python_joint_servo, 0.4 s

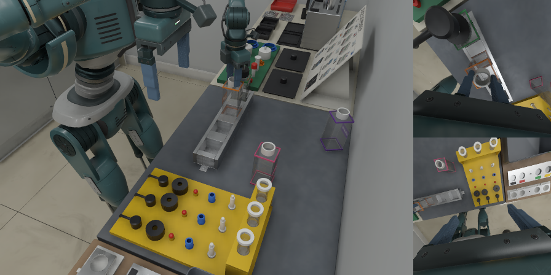R joints 128 51 -101 115 -60 97 -117, 366 -199 431, 0 0 -100, 0 -100 0, 110. L joints 100 56 -118 124 -97 70 -62, 362 221 177, 1 0 -100, 76 -65 0, 36. Torso joints 468. Base. Camera 626 -636 740, -29 68 -68, 92 39 0
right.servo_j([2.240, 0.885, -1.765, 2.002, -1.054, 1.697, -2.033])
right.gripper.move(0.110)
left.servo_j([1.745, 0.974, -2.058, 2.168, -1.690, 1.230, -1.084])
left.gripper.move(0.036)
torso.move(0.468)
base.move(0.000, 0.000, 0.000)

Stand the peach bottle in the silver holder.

left.servo_j([1.685, 0.953, -2.078, 2.140, -1.753, 1.185, -1.069])
left.gripper.move(0.026)
